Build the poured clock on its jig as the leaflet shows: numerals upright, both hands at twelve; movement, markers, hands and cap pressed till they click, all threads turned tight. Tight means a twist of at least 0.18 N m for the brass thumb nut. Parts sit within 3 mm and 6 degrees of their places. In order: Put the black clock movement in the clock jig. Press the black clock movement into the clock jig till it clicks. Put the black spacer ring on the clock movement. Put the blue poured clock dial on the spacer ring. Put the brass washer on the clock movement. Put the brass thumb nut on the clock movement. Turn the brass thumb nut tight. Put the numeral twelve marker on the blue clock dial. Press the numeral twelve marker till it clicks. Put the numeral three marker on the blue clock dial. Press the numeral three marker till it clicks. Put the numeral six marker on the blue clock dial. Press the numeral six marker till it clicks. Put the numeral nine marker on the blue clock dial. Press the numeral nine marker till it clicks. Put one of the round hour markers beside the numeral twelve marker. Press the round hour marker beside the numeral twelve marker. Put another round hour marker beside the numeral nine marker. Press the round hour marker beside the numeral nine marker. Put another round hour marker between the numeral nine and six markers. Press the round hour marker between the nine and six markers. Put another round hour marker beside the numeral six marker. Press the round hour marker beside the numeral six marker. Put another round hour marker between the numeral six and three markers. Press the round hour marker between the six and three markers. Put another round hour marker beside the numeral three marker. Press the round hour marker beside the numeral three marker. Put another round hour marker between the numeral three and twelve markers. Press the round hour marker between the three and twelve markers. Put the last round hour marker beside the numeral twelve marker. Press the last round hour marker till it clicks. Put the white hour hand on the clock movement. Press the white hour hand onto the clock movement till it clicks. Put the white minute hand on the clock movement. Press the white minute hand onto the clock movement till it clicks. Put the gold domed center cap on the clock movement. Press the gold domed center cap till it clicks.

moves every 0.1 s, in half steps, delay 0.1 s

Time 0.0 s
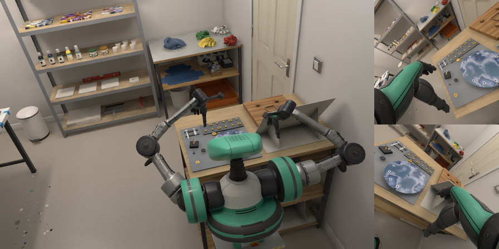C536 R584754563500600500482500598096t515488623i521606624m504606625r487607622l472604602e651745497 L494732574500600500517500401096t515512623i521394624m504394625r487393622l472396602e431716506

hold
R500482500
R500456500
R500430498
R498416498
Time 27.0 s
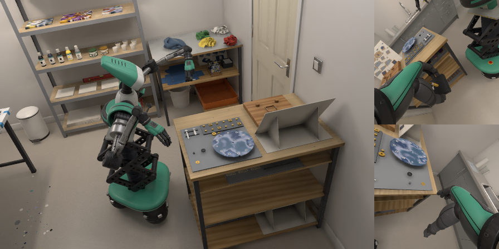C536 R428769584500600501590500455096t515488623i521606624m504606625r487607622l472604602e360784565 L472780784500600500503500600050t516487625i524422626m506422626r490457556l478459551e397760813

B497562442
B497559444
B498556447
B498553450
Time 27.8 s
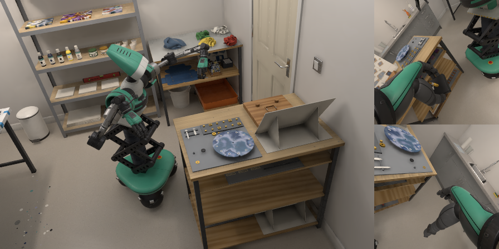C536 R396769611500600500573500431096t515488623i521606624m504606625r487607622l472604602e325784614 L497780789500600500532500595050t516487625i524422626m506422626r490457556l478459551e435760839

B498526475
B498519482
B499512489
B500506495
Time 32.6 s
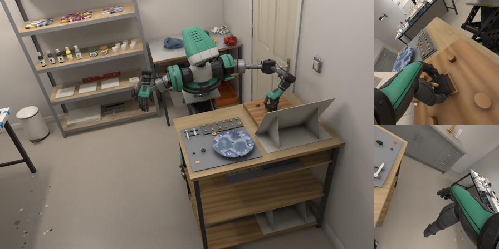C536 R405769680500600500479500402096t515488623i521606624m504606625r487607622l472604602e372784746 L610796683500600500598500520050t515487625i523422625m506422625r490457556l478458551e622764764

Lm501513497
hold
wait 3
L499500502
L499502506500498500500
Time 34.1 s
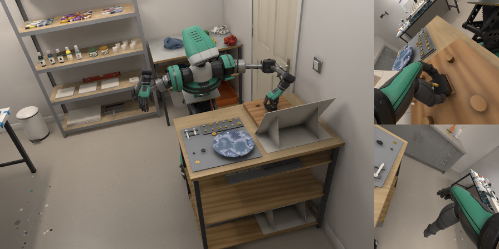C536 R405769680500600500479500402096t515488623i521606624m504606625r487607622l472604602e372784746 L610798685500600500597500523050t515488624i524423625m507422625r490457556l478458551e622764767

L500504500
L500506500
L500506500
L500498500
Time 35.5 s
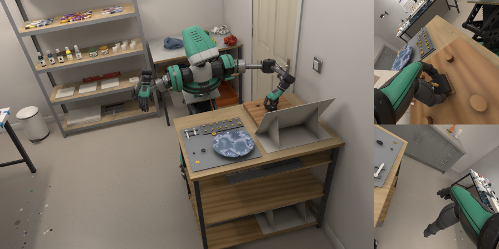C536 R405769680500600500479500402096t515488623i521606624m504606625r487607622l472604602e372784746 L610798685500600500597500523050t516488624i523423625m507422625r490457556l478458551e622764767

L498502499
L499502497
L501500498
Lt501472495i499514498
L503500499
hold
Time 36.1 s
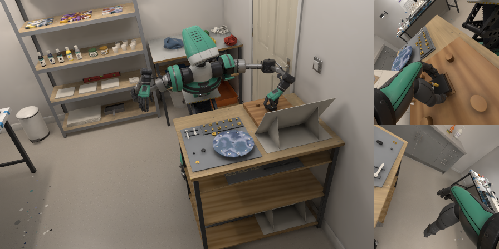C536 R405769680500600500479500402096t515488623i521606624m504606625r487607622l472604602e372784746 L610798684500600500597500523050t516488624i524423625m507422625r490457556l478458551e622764766

L504500502
L501500503
L498502504
hold
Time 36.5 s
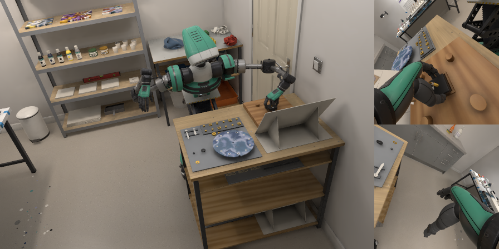C536 R405769680500600500479500402096t515488623i521606624m504606625r487607622l472604602e372784746 L610798685500600500597500523050t516487624i524422626m507422626r490457556l478458551e622764767

L499500502
L498500499
L499500497
hold
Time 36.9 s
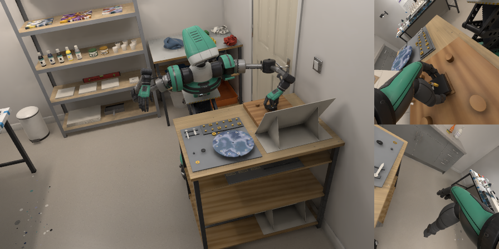C536 R405769680500600500479500402096t515488623i521606624m504606625r487607622l472604602e372784746 L610798685500600500597500523050t515488624i524423626m507422626r490457556l478458551e622764767

hold
L500496500
L500492500
L500490500
L500490500
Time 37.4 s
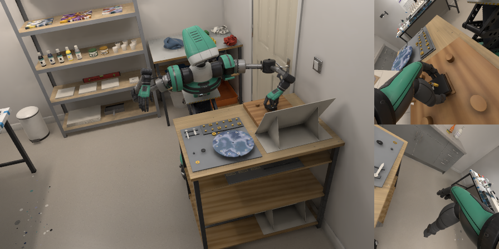C536 R405769680500600500479500402096t515488623i521606624m504606625r487607622l472604602e372784746 L610798684500600500597500523050t515488624i524423626m507422626r490457556l478458551e622764766

hold
hold
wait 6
L502502501
L502506501500502500500
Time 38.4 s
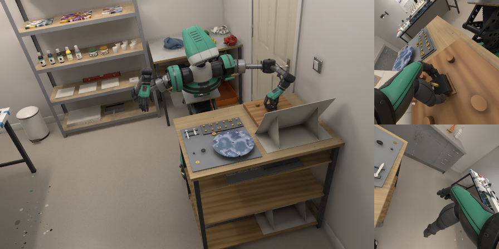C536 R405769680500600500479500402096t515488623i521606624m504606625r487607622l472604602e372784746 L610797684500600500597500523050t515488624i524423626m507422626r490457556l478458551e622764766

L500506500
L497506501
L499506502
L502506501
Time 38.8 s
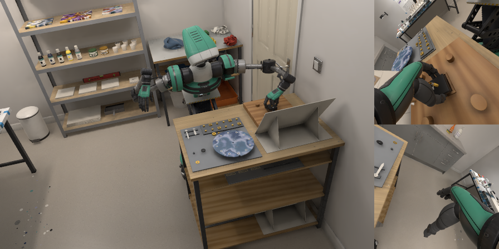C536 R405769680500600500479500402096t515488623i521606624m504606625r487607622l472604602e372784746 L610798684500600500598500522050t515488624i524423626m507422626r490457556l478458551e622764766

L500506500
L500498500
hold
hold
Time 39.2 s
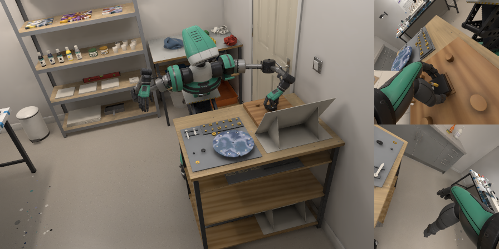C536 R405769680500600500479500402096t515488623i521606624m504606625r487607622l472604602e372784746 L610798685500600500598500522050t515488624i524423626m507422626r490457556l478458551e622765766

hold
hold
hold
L500500500
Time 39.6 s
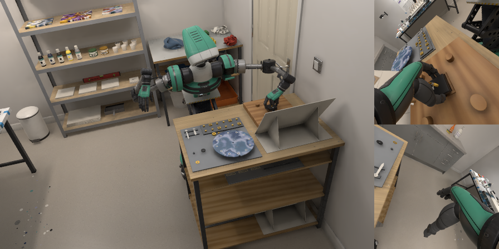C536 R405769680500600500479500402096t515488623i521606624m504606625r487607622l472604602e372784746 L610798684500600500598500522050t515488624i524423626m507422626r490457556l478458551e622765766

L499500502
L497502501
L498502499
hold
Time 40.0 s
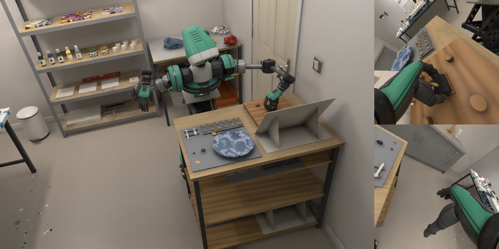C536 R405769680500600500479500402096t515488623i521606624m504606625r487607622l472604602e372784746 L610798684500600500598500522050t515488624i524423626m507422626r490457556l478458551e622765766

L501500498
L503500499
hold
L504502502
hold
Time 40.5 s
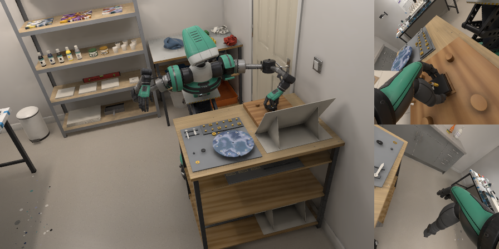C536 R405769680500600500479500402096t515488623i521606624m504606625r487607622l472604602e372784746 L610798684500600500598500522050t516488624i524423626m507422626r490457556l478458551e622765766

L501500503
L498500504
Lt503472495m499513496
L497500501
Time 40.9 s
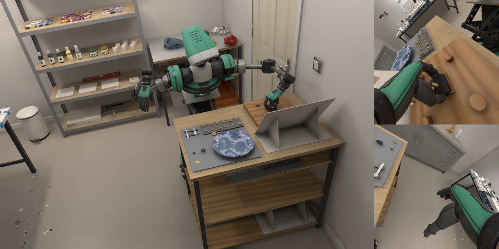C536 R405769680500600500479500402096t515488623i521606624m504606625r487607622l472604602e372784746 L610798685500600500598500522050t515488624i524423626m507422626r490457556l478458551e622765767

L496500498
L499500497
hold
hold
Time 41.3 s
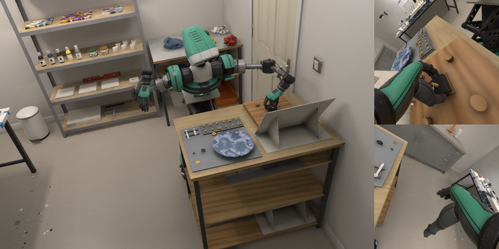C536 R405769680500600500479500402096t515488623i521606624m504606625r487607622l472604602e372784746 L610798684500600500598500522050t517488624i524423626m506422625r490457556l478458551e622765766

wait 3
L501502498
L504500497
L503500499
L504500502t500472495i499514497
L503502504
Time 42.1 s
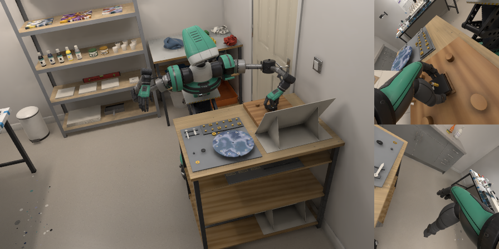C536 R405769680500600500479500402096t515488623i521606624m504606625r487607622l472604602e372784746 L610798684500600500598500522050t517488624i524423626m506422625r490457556l478458551e622765766

L500502504
L498500504
L496500503
L496500500
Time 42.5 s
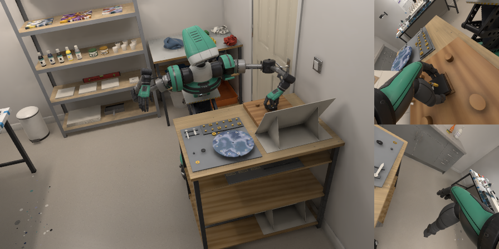C536 R405769680500600500479500402096t515488623i521606624m504606625r487607622l472604602e372784746 L610798685500600500598500522050t515488624i524423625m506422625r490457556l478458551e622765767

L496500498
L497500496
L500500496
L503500495
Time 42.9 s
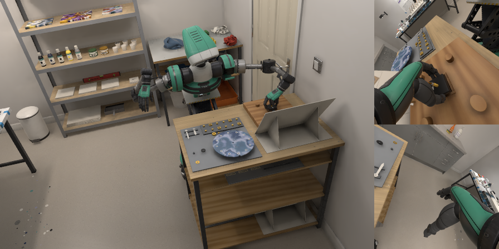C536 R405769680500600500479500402096t515488623i521606624m504606625r487607622l472604602e372784746 L610798685500600500598500522050t515488624i524423625m506422625r490457556l478458551e622765766

L504500497
L506502501
L505500504
L504500506
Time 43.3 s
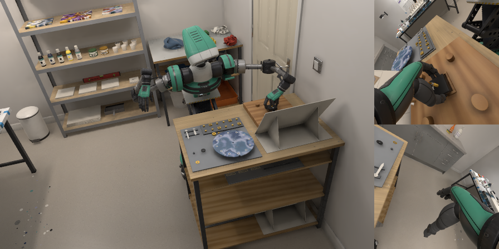C536 R405769680500600500479500402096t515488623i521606624m504606625r487607622l472604602e372784746 L610798684500600500598500522050t515488624i524423625m506422625r490457556l478458551e622765766

L499502506
L497500505
L495500502
L496500498t504472495
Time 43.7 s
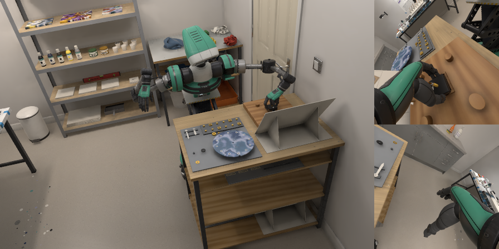C536 R405769680500600500479500402096t515488623i521606624m504606625r487607622l472604602e372784746 L611798685500600500598500522050t514488624i524423625m506422625r490457556l478458551e622765767

L497500496
hold
hold
hold
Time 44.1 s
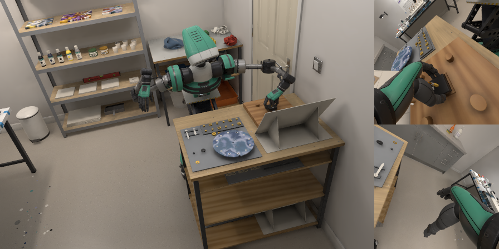C536 R405769680500600500479500402096t515488623i521606624m504606625r487607622l472604602e372784746 L610798684500600500598500522050t516488624i524423625m506422625r490457556l478458551e622765766

L500496500
L500494500
L500490500
L500490500
hold
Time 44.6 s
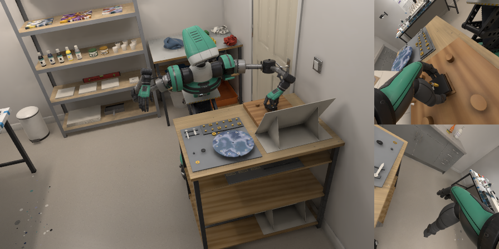C536 R405769680500600500479500402096t515488623i521606624m504606625r487607622l472604602e372784746 L610797684500600500598500522050t516488624i524423625m506422625r490457556l478458551e622765766

hold
L500498500t501471495m500512497
hold
hold
hold
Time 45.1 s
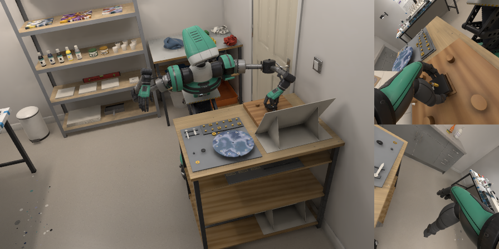C536 R405769680500600500479500402096t515488623i521606624m504606625r487607622l472604602e372784746 L610797684500600500598500522050t516488625i524423625m506422625r490457556l478458551e622764766

hold
L499502502
L499504502
L500506500
L500506500
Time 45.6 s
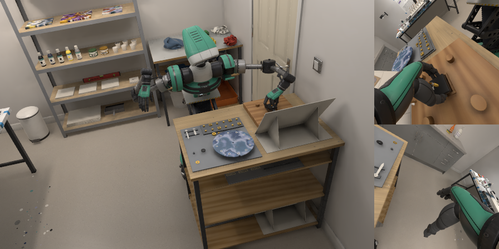C536 R405769680500600500479500402096t515488623i521606624m504606625r487607622l472604602e372784746 L610797684500600500598500522050t516488625i524423625m507422625r490457556l478458551e622765766

L500506500
L500504500
L500504500
L500508500
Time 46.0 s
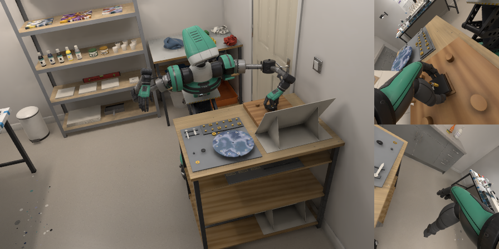C536 R405769680500600500479500402096t515488623i521606624m504606625r487607622l472604602e372784746 L610798684500600500598500522050t516488625i524423625m507422625r490457556l478458551e622765766

L500498500
hold
hold
hold
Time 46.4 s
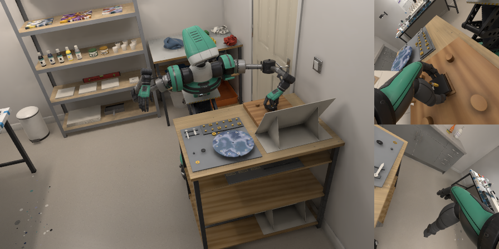C536 R405769680500600500479500402096t515488623i521606624m504606625r487607622l472604602e372784746 L610798684500600500598500522050t515488625i524423625m507422625r490457556l478458551e622765766

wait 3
L500500500
hold
L500502500
hold
hold
L502500501
hold
L501502503
hold
